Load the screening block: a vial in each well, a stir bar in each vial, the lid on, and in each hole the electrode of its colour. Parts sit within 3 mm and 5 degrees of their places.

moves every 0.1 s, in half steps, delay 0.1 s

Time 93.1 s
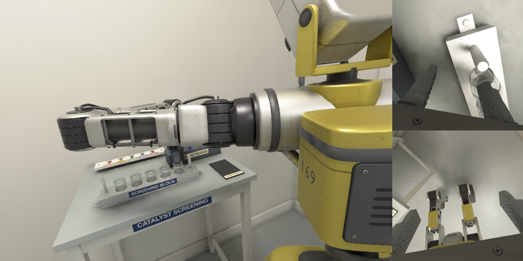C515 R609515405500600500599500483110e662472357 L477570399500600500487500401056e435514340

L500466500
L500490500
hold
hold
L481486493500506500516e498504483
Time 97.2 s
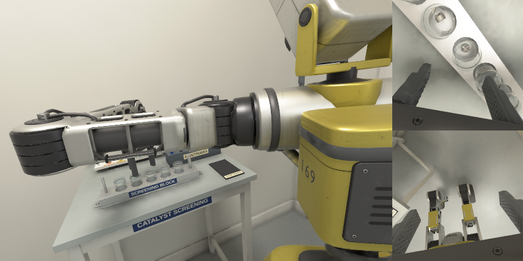C515 R609515405500600500599500483110e662472358 L447565385500600501450501414072e439514313

L500490500
L500500500
hold
L504498501
L520492503
L538486504
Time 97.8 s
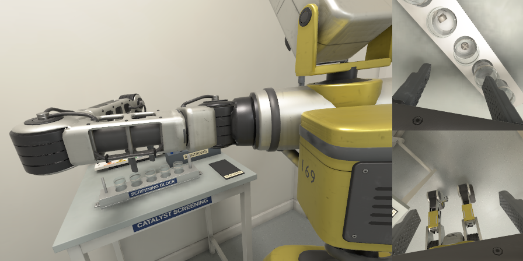C515 R609515405500600500599500483110e662472358 L448562385500600500450501413072e439513314

L548496505
L548510507
L530512504
hold
L502500501
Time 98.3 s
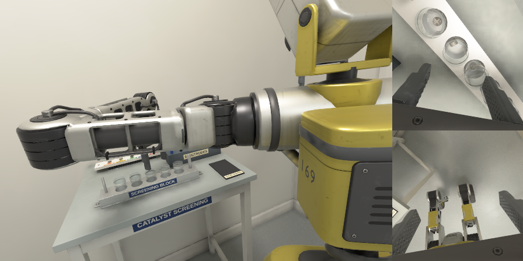C515 R609515405500600500599500483110e662472358 L458562387500600500450500414072e438513317

hold
L500500500500498500475
L500500500499490502500
L500500500501480502500
L502500501503472505500e500504500
L502498499502466507500
